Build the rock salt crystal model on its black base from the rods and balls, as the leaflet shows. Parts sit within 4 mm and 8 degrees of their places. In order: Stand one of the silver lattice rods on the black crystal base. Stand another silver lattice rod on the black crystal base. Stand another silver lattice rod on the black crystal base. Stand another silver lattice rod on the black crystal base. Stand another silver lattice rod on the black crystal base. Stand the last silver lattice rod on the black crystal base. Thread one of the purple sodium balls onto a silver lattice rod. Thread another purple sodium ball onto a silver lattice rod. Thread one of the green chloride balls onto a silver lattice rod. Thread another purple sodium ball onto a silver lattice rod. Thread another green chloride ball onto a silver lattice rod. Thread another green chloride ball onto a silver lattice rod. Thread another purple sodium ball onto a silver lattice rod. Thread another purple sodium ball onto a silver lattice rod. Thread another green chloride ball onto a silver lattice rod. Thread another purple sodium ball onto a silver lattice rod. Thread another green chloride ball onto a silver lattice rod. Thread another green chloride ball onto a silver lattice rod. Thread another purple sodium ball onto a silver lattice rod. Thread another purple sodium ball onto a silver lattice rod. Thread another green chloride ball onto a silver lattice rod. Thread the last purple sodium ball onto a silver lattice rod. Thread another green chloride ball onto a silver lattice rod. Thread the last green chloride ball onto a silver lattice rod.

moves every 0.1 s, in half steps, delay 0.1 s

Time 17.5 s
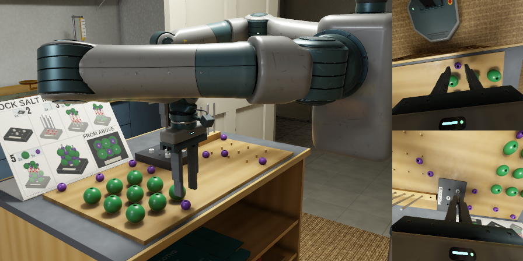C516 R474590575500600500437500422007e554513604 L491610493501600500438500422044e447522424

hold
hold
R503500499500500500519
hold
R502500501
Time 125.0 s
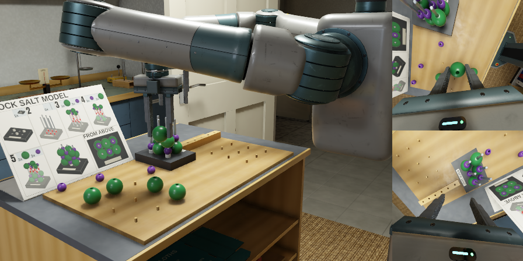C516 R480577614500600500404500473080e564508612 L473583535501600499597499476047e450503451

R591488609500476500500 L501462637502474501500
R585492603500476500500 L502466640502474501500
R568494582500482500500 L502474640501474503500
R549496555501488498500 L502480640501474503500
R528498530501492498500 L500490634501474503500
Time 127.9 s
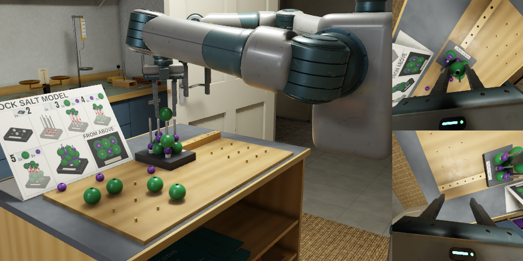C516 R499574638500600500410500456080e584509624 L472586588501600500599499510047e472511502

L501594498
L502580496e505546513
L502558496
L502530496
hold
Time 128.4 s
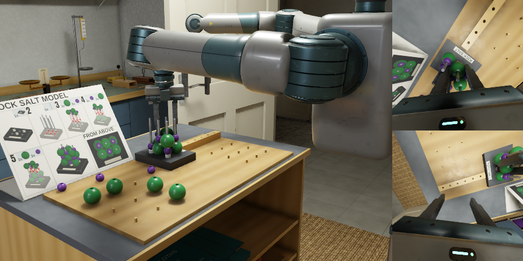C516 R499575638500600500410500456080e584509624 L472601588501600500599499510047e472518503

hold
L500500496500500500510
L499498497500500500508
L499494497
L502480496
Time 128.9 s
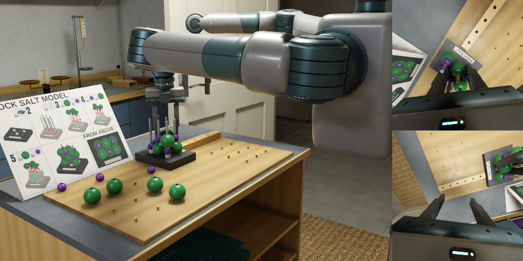C516 R499574638500600500410500456080e584509624 L472602588500600500599500510055e472519504

L502460496
L502426496
L501398494
L500384487500506500500
L498392471500516500500
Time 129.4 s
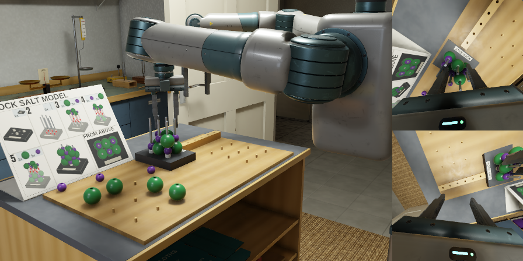C516 R499575638500600500410500456080e584509624 L472587588500600500600500510055e472510502

L498428437500530500500
L496470403500540500500
L492508378500546500500
L492532367498548499509
L494548368498550499500
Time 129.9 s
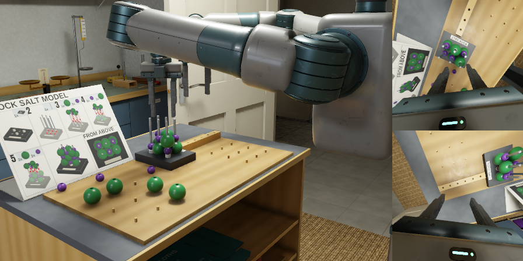C516 R499574638500600500410500456080e584509624 L471581570500600501599501483064e461505484

L495556370498550499500
L496562373498552499500e453532395
L495564375498552499500e460532396
L494566374498550499500e465534394
L495566377499550497500e470536396
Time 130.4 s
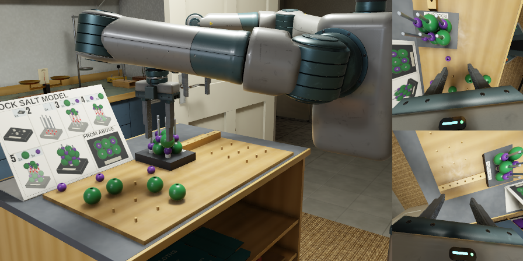C516 R499574638500600500410500456080e584509624 L470594543499600501585501448064e451510461

L497564382499548497500
L496560393498544499500
L496550412498536499500
L499538434498528499500
L500522461
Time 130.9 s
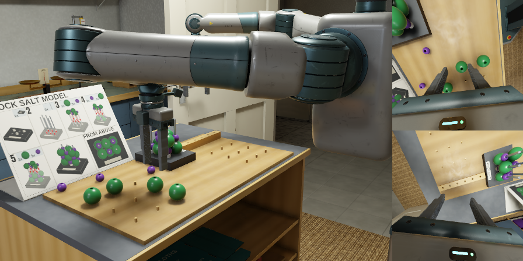C516 R499574638500600500410500456080e584509624 L468606523500600500566500425064e447517443

hold
hold
hold
hold
hold
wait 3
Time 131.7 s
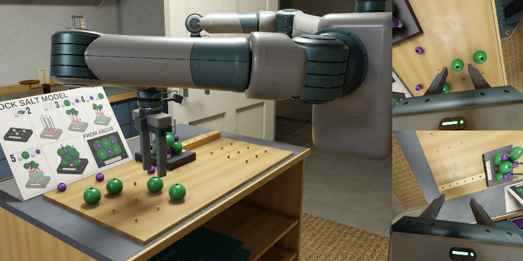C516 R499574638500600500410500456080e584509624 L468607520500600500564500423064e447518441

L502508501
L502520501
L503540499
L503552499
L503550499
L503540499
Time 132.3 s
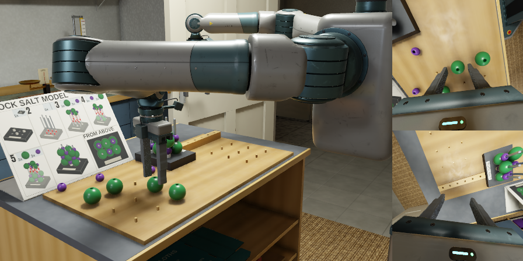C516 R499574638500600500410500456080e584509624 L468614521501600500564499423064e447521442

L501522498
L503510499502500501479
hold
L503496499
L501496498
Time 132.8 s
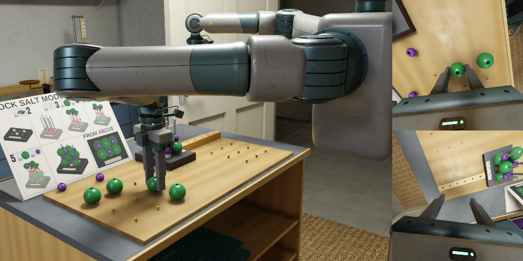C516 R499574638500600500410500456080e584509624 L469618521500600500564500423046e447524442

hold
L500496500500500500496
hold
L503484499500502500500
L502468501500504500500
L499442517500510500500e502464519
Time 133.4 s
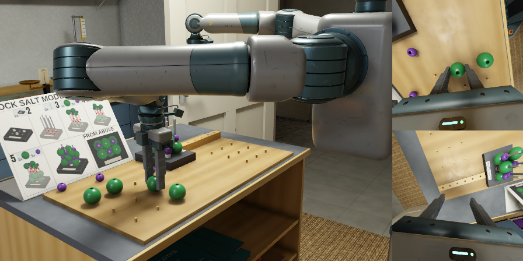C516 R499574638500600500410500456080e584509624 L468617521500600500564500423046e447524442

L497422536500516500500
L492410562499522502500
R503500499 L491410584499526502500
L487416602500528500500
L487426611500528500500
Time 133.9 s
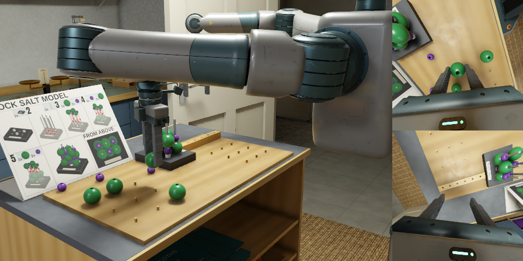C516 R499574638500600500410500456080e584508624 L466599534500600500551500414046e449514453

L485432614500528500500
L485438616502528501500
L486440619502528501500
L486444619502528501500
L485446620501528503500
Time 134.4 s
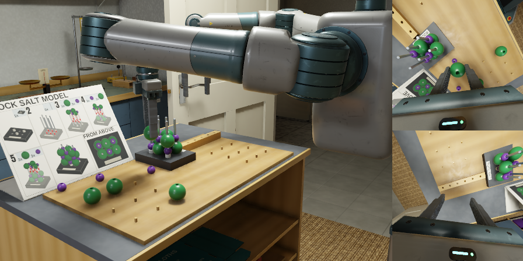C516 R499574638500600500410500456080e584508624 L463586559501600499532499405046e455509474

L483450620501528503500
L483454615501526503500
L485458605503524503500
L489468583504518502500
L492476560504514502500
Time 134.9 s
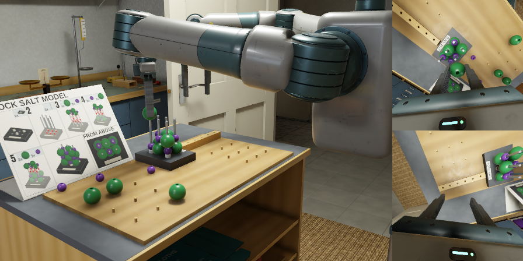C516 R499575638500600500410500456080e584508624 L460577583501600499514499401046e468508497

L494486532
hold
hold
hold
hold
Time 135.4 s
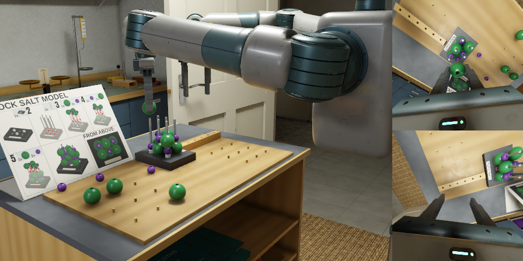C516 R499574638500600500410500456080e584508624 L459576587500600500511500401046e472508502

hold
L502506496
L502516495
L502528495
L502538496
L502558496
L502576496
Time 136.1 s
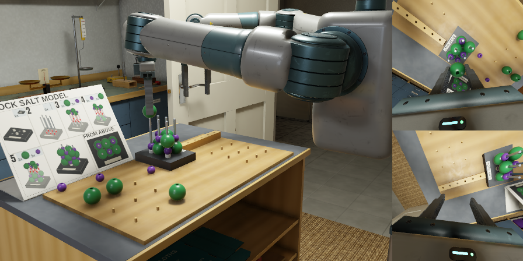C516 R499575638500600500410500456080e584508624 L459581587500600500511500401046e471512502

L502590496
L502594496
L502580496
L500558496
L502532496
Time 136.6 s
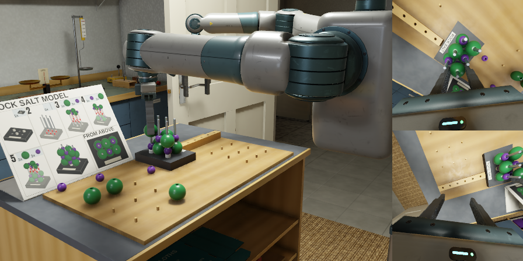C516 R499575638500600500410500456080e584508624 L459599587500600500511500401046e471522502

hold
hold
L500498496500500500510
L500498496500500500509
L500494496
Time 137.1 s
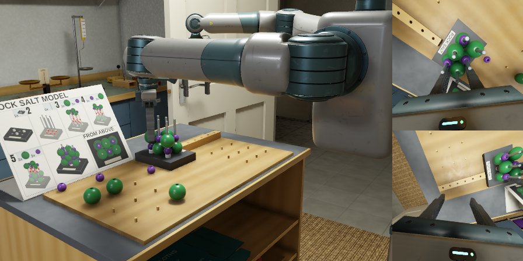C516 R499574638500600500410500456080e584508624 L459602587500600500511500401056e471523502

L502482496
L502464496
L502432496
L500408496
L491404485
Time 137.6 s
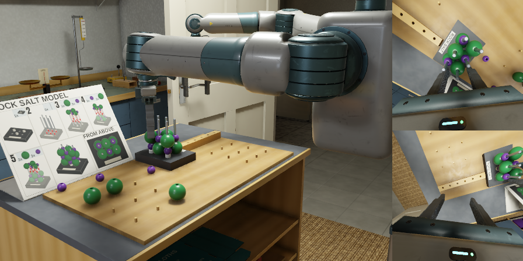C516 R499575638500600500410500456080e584508624 L459595587500600500511500401055e471518502

L480420471
L460456447500498500500
L443490423e458488442
L430526407500496500500
L424546402500496500489
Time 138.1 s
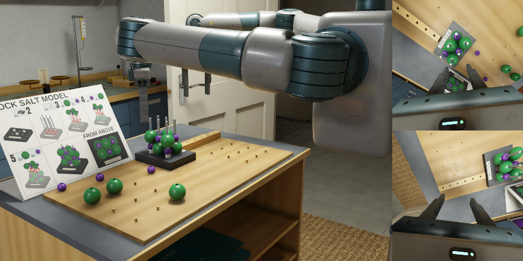C516 R499575638500600500410500456080e584509624 L452584578500600500512500401055e464512491

L424560402500496500500
L424566402498496499500
L426570402
L426572402500496500500
L430570407500496500500
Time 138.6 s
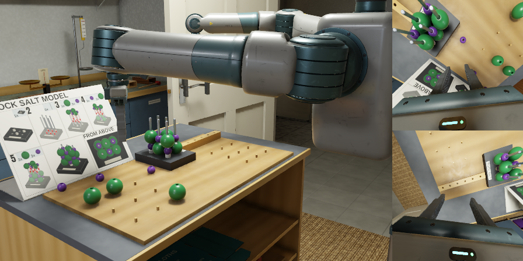C516 R499574638500600500410500456080e584509624 L436597559500600500514500401044e454519474

L436566414
L450550431
L465536451500498500500
L482518472
hold
